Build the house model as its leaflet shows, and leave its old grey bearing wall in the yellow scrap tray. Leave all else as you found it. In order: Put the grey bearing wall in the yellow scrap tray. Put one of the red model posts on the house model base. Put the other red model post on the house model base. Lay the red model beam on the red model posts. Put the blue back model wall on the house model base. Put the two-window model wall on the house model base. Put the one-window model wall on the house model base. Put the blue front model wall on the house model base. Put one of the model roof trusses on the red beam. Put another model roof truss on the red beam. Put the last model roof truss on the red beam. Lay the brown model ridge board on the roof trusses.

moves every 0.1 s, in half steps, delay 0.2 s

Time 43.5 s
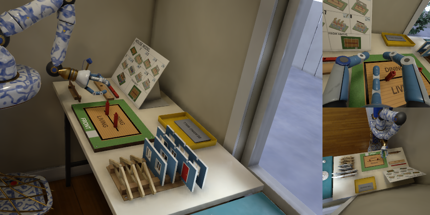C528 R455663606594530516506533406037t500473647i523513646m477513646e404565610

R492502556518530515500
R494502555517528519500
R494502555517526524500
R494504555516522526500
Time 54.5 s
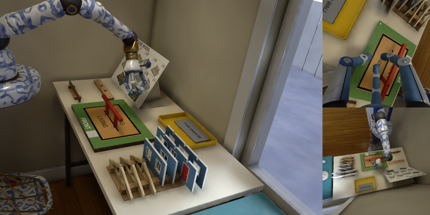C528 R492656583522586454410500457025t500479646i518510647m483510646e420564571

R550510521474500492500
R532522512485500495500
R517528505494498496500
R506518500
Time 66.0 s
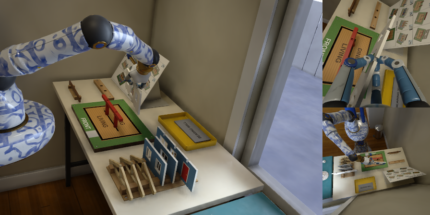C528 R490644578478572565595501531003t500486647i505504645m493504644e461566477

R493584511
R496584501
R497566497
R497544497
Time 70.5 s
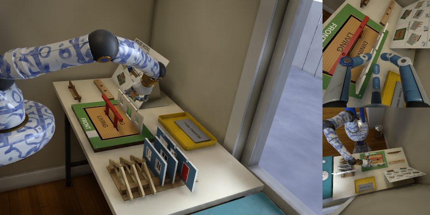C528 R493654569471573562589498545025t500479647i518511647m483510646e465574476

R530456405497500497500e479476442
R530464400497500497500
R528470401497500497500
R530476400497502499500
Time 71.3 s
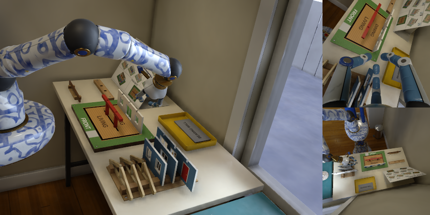C528 R506639526477577559591495542026t500479647i518511647m482510646e455563452

R532510398495500498500e496520463
R532516398495502498500
R531524402497502497500
R529536407496502495500
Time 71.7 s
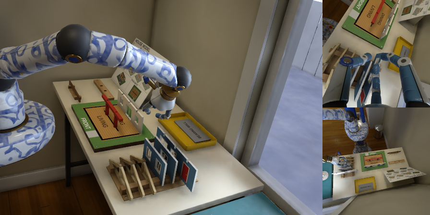C528 R513640504480579557591493541026t500479647i518511647m482510646e453564443

R526550417
R520566438497502497500
R513574459497502497500
R508562480
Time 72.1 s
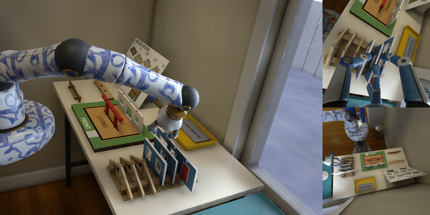C528 R519649484483581556591492540026t500479647i518511647m482510646e454572437

R502540493
R500518500
hold
hold
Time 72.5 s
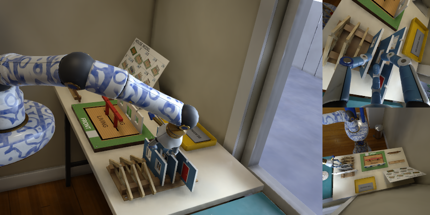C528 R521661480484582556592492539026t500479647i518511647m482510646e456580436

R501514497498500501500
R502530495
R503538497497500499500
R499538498t500503500i497498500m502499500
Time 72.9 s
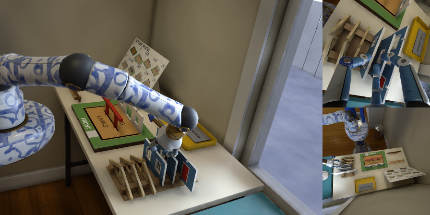C528 R521663480484582555592492539026t500479647i518511647m482510646e457580436

R498534501t500505500i496497500m504498500
R500528500t500505500i495497500
R500516500t500505500i495497500m504498500
R500504500500500500500t500505500i495497500m504498500
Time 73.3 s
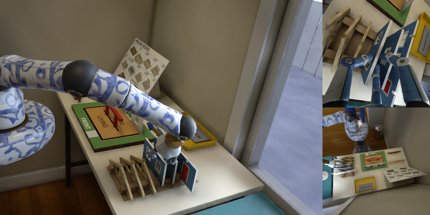C528 R521670479484583554591492540021t500482647i516509647m483510646e458585436

Rt500505500i495497500m504498500
Rt500499500i494496499m504497500
Rt500499499i494495499m500499500
Ri494495499
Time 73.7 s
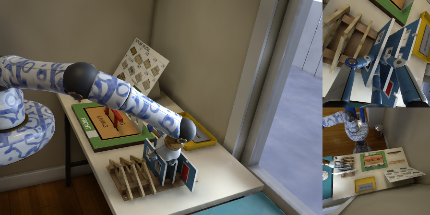C528 R521672479484583554591492540011t500486647i511507648m488508647e458586436

Rt500508497i494495496m506496497
Rt500516493i485490488m516491490
Rt500523488i477485480m524486483
Rt500523487i478484480m523486482
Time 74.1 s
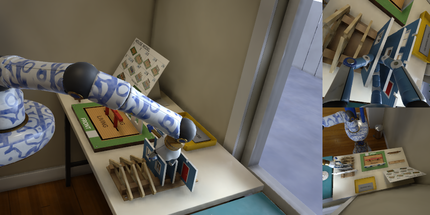C528 R521672479484583554591492540006t500485647i505505647m490506646e458586436

Rm521486483
Rm521486483
Ri479484481
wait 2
R500486500
R500468500
R500452500e490476495
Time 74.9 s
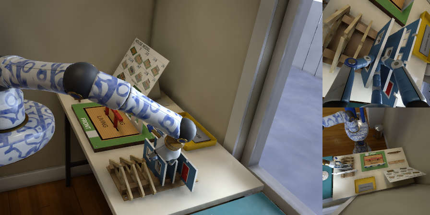C528 R521672479484583554591492540003t500487646i504505646m493506645e458586436

R499440504e488470496
R494422513
R488408526
R476414545
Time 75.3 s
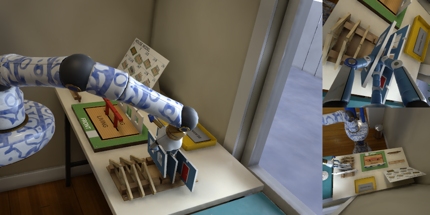C528 R521661480484583554592492539002t500487646i504505645m493505644e457581436

R467428563501504502500i480484482
R457446575503516501500
R447464583503528501500
R442482587503536503500e455434510
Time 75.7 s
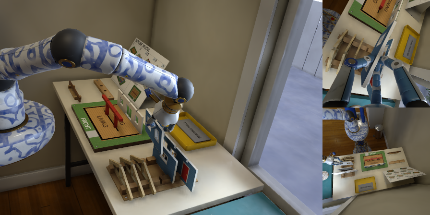C528 R515643491486583554593492537002t500487646i504505645m493505644e451566438

R440496589503538503500e459442515
R440502589503538503500e463446526
R438502590501538504500i479485481e466448535
R438500590501536502500
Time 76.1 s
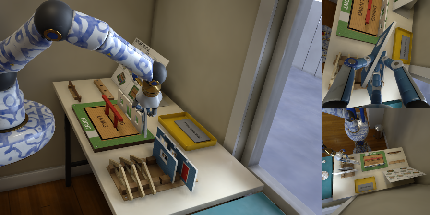C528 R503640510500582558599492511002t500487646i504505645m493505644e441551441

R438502590503536501500
R440502589503536501500
R440504587501536502500
R436504589501536502500
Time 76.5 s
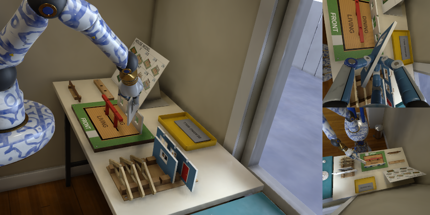C528 R490641530515581557598494484002t500487646i504505645m493505644e434540451

R437504586501536502500
R437504586501536502500
R437504586501536502500
R437502586500534500500e448484610
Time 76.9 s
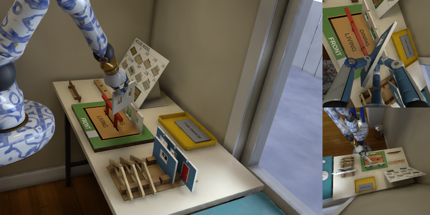C528 R477642549528581552590496457002t500487646i503505645m493505644e428532469

R439502585502534499500e447492602
R441502585500534500500e452502593
R440500589500534500500e466510584
R437504590500534500500e484520576
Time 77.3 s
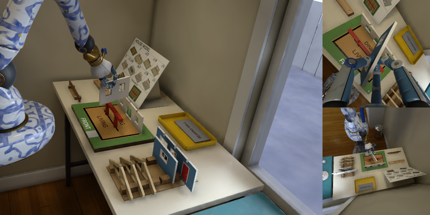C528 R463642568540580544576498435002t500487646i503505645m493505644e418528493

R437506590500534500500
R440512587501532502500
R445522583503528501500
R461550563502518499500
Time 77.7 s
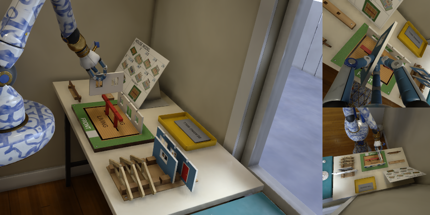C528 R450643587550580533557498418002t500487646i503505645m493505644e413532510

R479578537
R494588519
R499586509
R499568504
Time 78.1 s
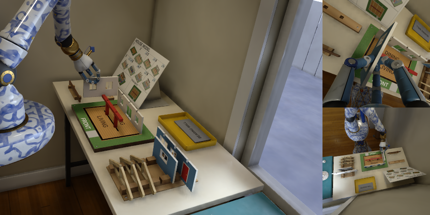C528 R443656599553580527547499412002t500487646i503505645m493505644e415544526

R501546502
R502522499500500500500
hold
hold
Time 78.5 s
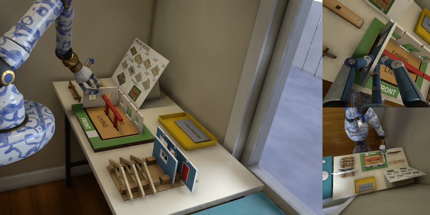C528 R443669600553580528547499412002t500487646i503505645m493505644e417553535

R499490504503494501500
R501484510505490502500
R503490509
R504502505
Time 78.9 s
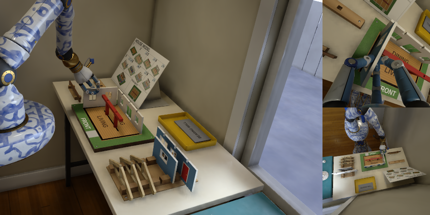C528 R443668601552580530550500413002t500487646i503505645m493505644e417553535

R503508503
R503508501
R500506500
R500508500
